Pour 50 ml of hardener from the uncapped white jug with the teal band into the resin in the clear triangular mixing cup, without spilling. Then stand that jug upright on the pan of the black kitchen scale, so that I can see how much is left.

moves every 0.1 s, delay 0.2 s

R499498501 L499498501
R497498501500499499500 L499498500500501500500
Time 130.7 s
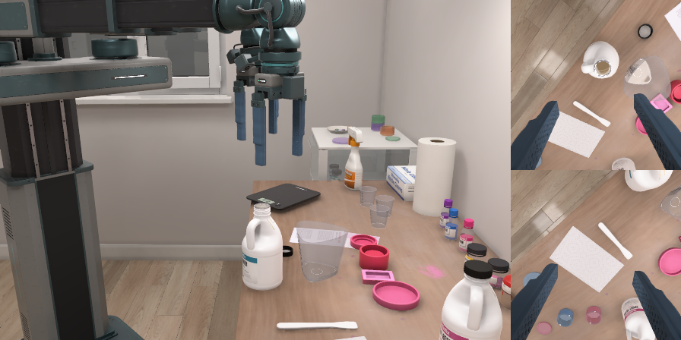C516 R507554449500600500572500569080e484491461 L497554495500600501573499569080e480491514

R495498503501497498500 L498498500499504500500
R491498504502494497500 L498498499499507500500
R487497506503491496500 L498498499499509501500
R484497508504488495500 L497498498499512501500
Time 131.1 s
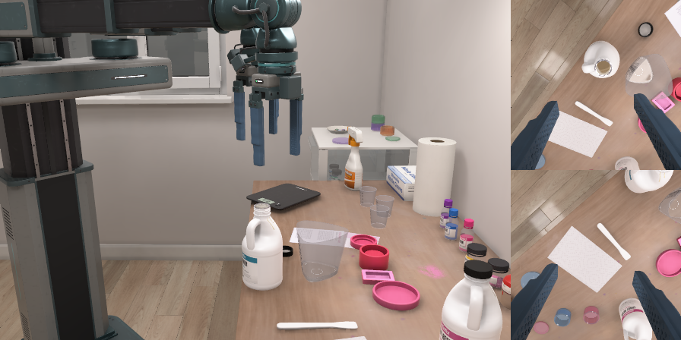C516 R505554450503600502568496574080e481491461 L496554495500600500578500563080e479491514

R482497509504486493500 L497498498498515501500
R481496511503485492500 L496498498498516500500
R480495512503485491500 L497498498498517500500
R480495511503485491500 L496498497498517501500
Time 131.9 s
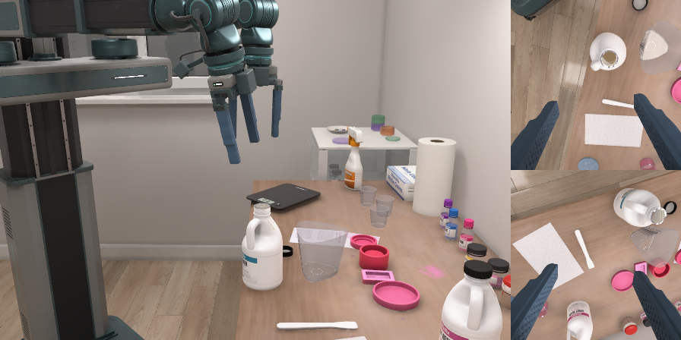C516 R490551458522596515530478593080e455491462 L495554493496600495597505523080e480491514

R482492513500486489500 L497498497498517500500
R482491513499486489500 L497498497497517500500
R482490513499486489500 L497497498497517500500
R482490513498487489500 L497497498497517500500
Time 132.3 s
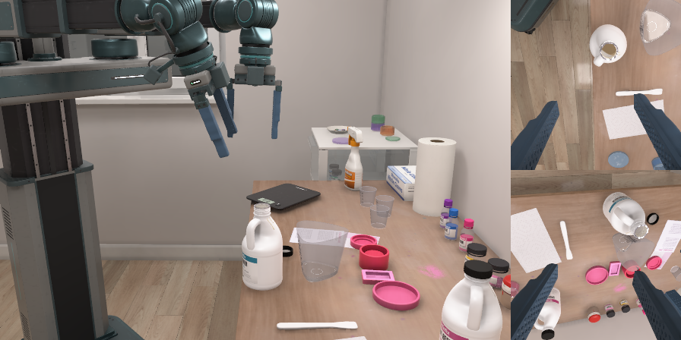C516 R482548464535591522503476597080e441491465 L494553491494600492600505495080e480491514

R482489512497487488500 L497498497497517500500
R482489513497487487500 L497498497497517500500
R483488513496488487500 L497498498496517499500
R483488513496489487500 L497498498496517499500
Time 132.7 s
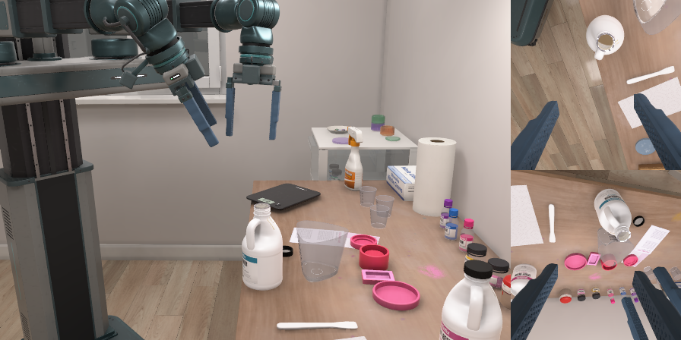C516 R476545468545586525483480597080e427491468 L493553490492599490596505472080e481491514

R483487513495489488500 L496498498497517499500
R485488511495490488500 L497498498497516499500
R487489510495491490500 L497498498497513499500
R490491509496493492500 L498498499498510499500
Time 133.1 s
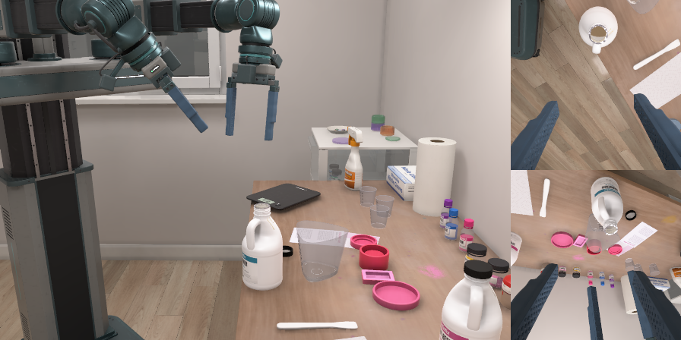C516 R469540473556578528465492593080e415491472 L492553489491599488586502449080e480491515

R492492506497496494500 L498497499498508500500
R495495503498498497500
R497497502
L500499501500500499500
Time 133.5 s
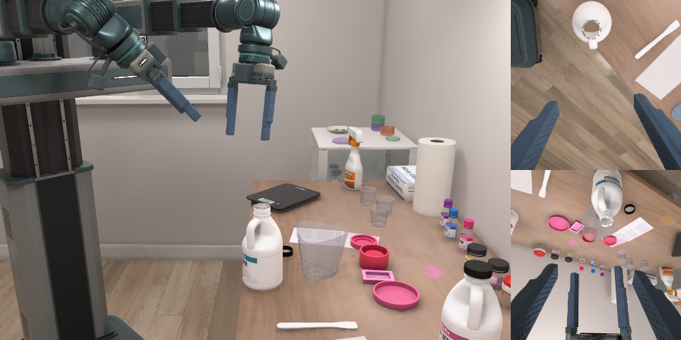C516 R465538476560575528458500591080e409491475 L491552488489598486579500439080e481491515

R499498501500500500500
hold
hold
hold
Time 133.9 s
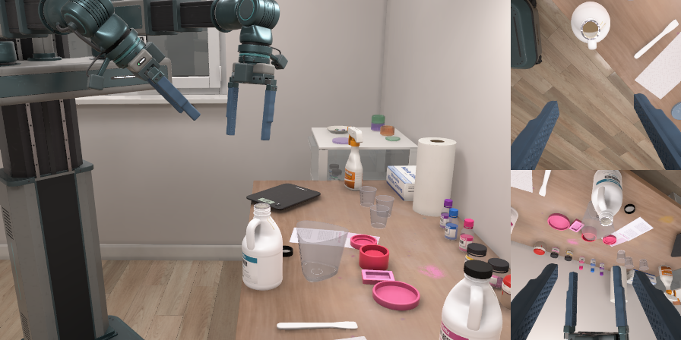C516 R465537476561574528458500591080e408491475 L491553488490599486579499439080e480491515

R499498502
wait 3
R499499500
R499502500e500504499 L499502500e501504499
R499508501e500510499 L499509500e501510499
R499515501e500517499 L499516501e501517500
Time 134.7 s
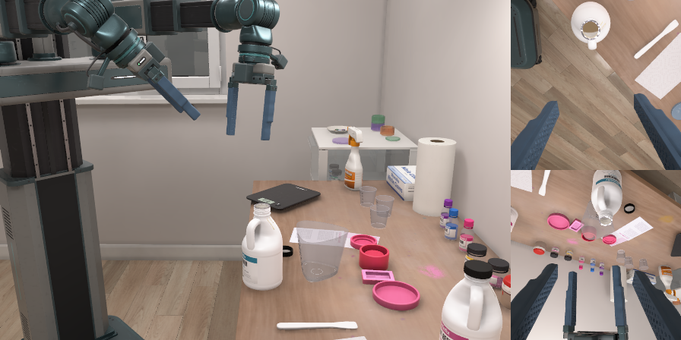C516 R465538476560574528458500591080e408491475 L491553488490599486579499439080e480491515

R499521501e501521500 L499522501e501521499
R499526501e503522500 L499526501e500522498
R499527501e503523500 L499528501e500523498
R499526500e502522500 L499528501e501522498
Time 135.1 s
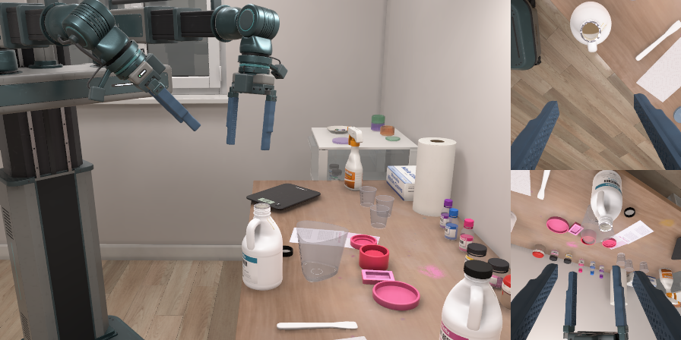C516 R465547476560575528458500591080e409499475 L491561488490599486579500439080e480499515

R499524500501500498500e501522499 L499526500e501522499
R499524501e501522499 L499527500e501522499
R499525501e501522500 L499528500e501522499
R499524501e501522500 L499526501e501522499
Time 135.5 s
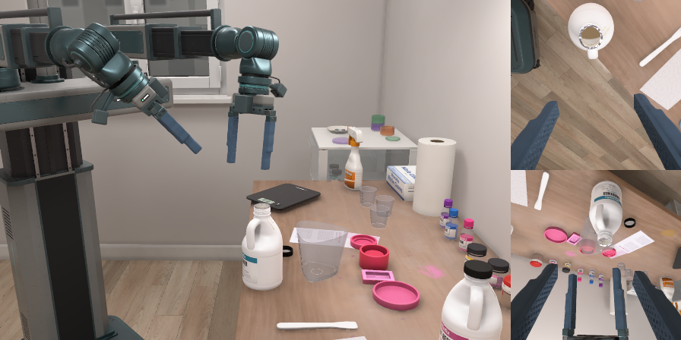C516 R465557476560575528458500591080e409509475 L491572488490599487579500439080e480509515

R499525500e501522500 L499527501e501522499
R499524500e501522499 L500526501e501522500
R499524501e501522500 L500527500e501522499
R499523501e500522500 L499526501e501522499
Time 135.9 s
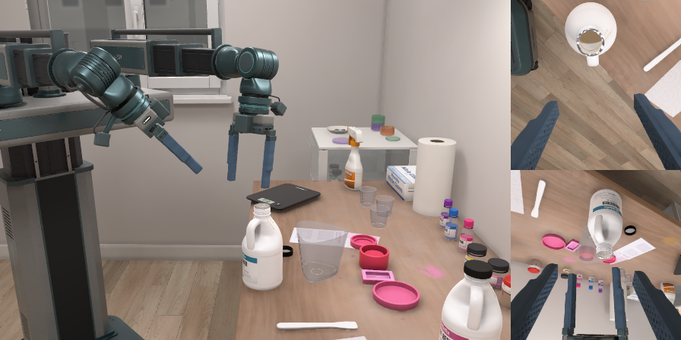C516 R465567476559575528458500591080e409519475 L491582488490599487579500439080e480519515

R499520501e499522499 L499522501e501522501
R499514500e499518498 L499516501e502518501
R500506501
hold
